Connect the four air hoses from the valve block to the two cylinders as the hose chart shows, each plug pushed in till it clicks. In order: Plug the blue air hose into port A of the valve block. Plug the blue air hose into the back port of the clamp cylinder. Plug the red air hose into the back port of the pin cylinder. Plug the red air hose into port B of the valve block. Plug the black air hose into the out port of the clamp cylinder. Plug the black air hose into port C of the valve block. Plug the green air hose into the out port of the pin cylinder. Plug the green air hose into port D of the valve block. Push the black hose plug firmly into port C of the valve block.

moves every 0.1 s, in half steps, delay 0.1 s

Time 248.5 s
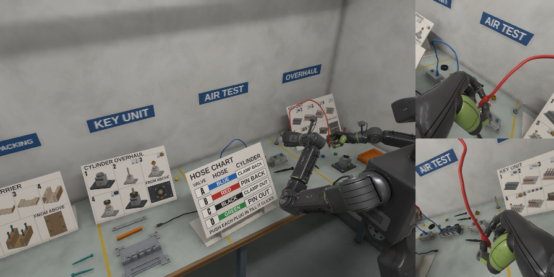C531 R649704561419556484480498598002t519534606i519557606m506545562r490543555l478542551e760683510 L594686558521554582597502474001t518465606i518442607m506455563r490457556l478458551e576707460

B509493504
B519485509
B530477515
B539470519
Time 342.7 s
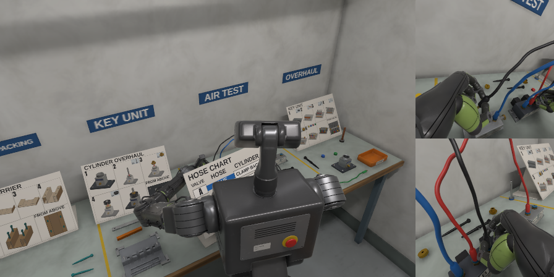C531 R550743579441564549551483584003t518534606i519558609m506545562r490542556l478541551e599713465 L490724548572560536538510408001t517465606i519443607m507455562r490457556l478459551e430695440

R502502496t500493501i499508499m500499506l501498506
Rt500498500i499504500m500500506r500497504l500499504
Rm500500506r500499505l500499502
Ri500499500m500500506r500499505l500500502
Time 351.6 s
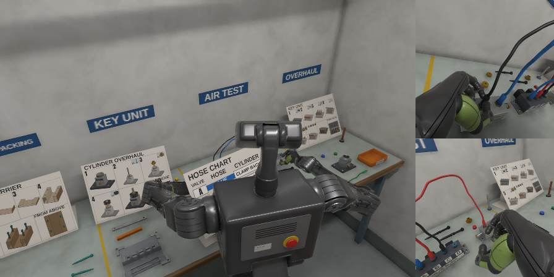C531 R588724559439565545546483587012t517528606i517566608m506544574r490540566l478539559e642698448 L494744549577549540543505410001t520464606i519442607m507455562r490457556l478458551e435682453

L499520488
hold
hold
L499512488t498486492i503514491
L499506488t499497498i500504498
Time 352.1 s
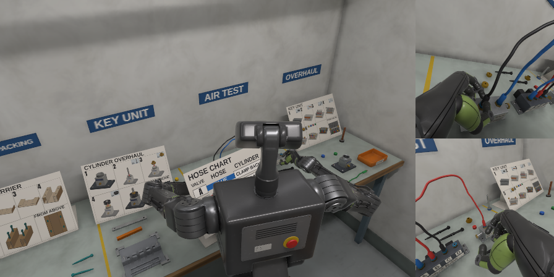C531 R588724559439565545546483587012t517528606i517566608m506544574r490540566l478539559e642698448 L494744549577549540543505410001t520464606i518442607m507455562r490457556l478458551e436682454

L499506488t500502500i500499500
L497506486t501504502i500497500
L486498483t500507501i500494500m500500501r500500501l500500501
L472486480t498506500i499493500m500501505r500502504l500502504
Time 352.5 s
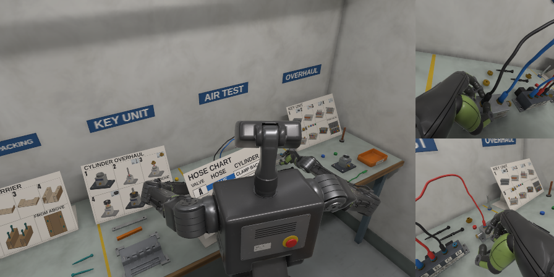C531 R588724559439565545546483587012t517528606i517566608m506544574r490540566l478539559e642698448 L493746547577550539542504410005t521467607i518439608m507455562r490457556l478458551e435682453

R500496496 L456480476m500502507r500501504l500501503
R499496494500498498500 L449472473500502500500t498502499i500498500m500502507r500502506l500501504
R499496488497498490500 L445450473500506504500m500500506
R498496482496496482500 L445422475503510508500t499500500i500501500m500500505r500500504l501502504
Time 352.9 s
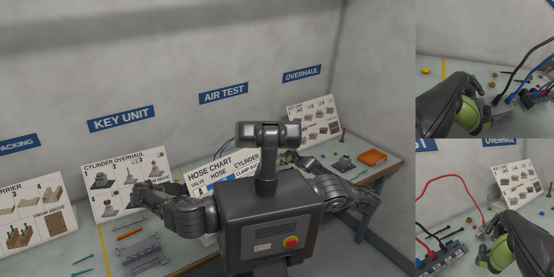C531 R588724558440567544545482588012t517528606i517566608m506544574r490540566l478539559e643697448 L483739542577551537541505409012t518472606i518433608m507457571r490459562l478459555e424677446

R500496476496496476500 L445400473505514510500t499500500r500500502
R501496472496494474500 L443390471503516512500r500500502l501501503
R499494470495494472500 L441384471503516514500r500500502
R499494470495494470500 L443382471503516514500r500500502
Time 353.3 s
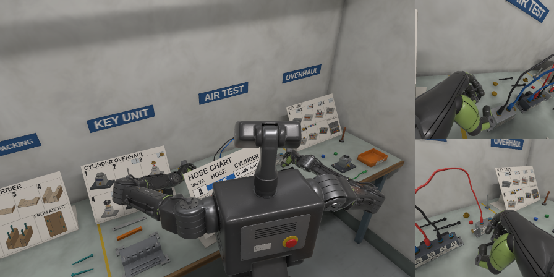C531 R589724554450577540539478590012t517528606i517566608m506544574r490540566l478539559e645694448 L472720537576556532532510406012t517472606i517434608m507457574r490459565l479461558e414666439

R499496470495494470500 L443384471503516514500l500500501
R501496472495494472500 L443384471503516514500
R499496472493494472500 L443384471503516512500
R499496472493494472500 L443384473505516512500
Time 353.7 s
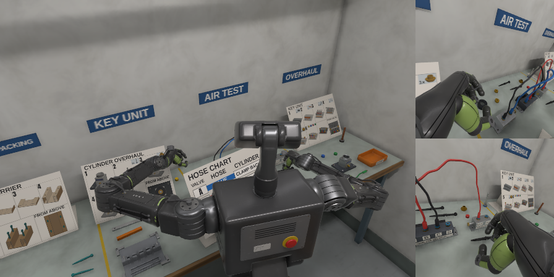C531 R590724547469588535529474592012t517528606i517566608m506544574r490540566l478539559e648689448 L458693530573564524519515403012t517472606i517434608m507457574r490459566l478461560e404658423

R499498472495494470500 L441386473505516512500
R502498474495496472500 L443388473503516512500
R502498476496496474500e499498506 L449400475503516512500e497468488
R500496478496496478500e499490510 L458414478503512510500
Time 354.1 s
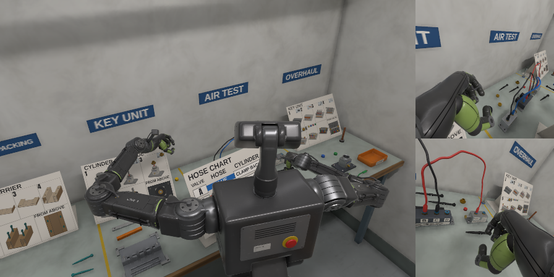C531 R590724541486594531520472594012t517528606i517566608m506544574r490540566l478539559e648688450 L446670524569570518506520402012t517472606i517434608m507457574r490459566l478461560e402652417

R498498482497496484500e499492508 L468434483501508508500
R501498490497498490500 L479454488501506506500
R501498494 L491476495
R502498496500500498500 L498492498
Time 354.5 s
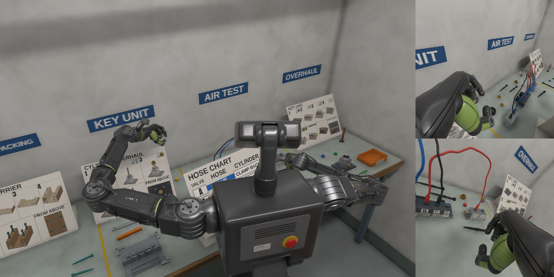C531 R591724539494596529516473595012t517528606i517566608m506544574r490540566l478539559e648686451 L440660521567573516501521402012t517472606i517434608m507457574r490459566l478461560e402649417

hold
R500498498
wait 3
L502500498
hold
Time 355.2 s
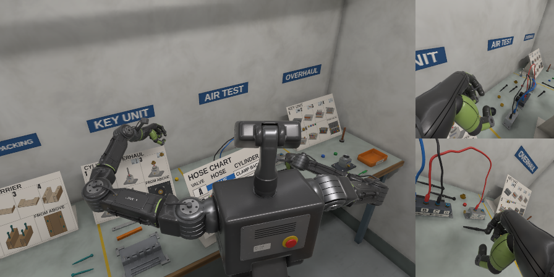C531 R591724539494596529516473595012t517528606i517566608m506544574r490540566l478539559e648686451 L440660521567573516501520402012t517472606i517434608m507457574r490459566l478461560e402649417

hold
hold
B500499500
B499495501
B499489503
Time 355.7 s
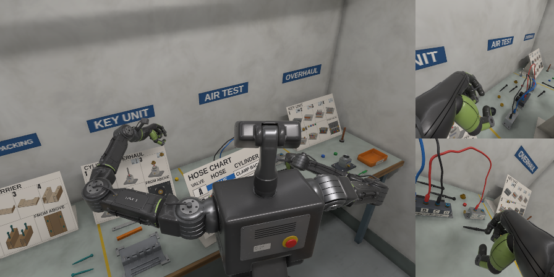C531 R591724539494596529516473595012t517528606i517566608m506544574r490540566l478539559e648686451 L440661521567573516501520402012t517472606i517434608m507457574r490459566l478461560e402649417

B498482504
B497476505
B497471506
B497466508
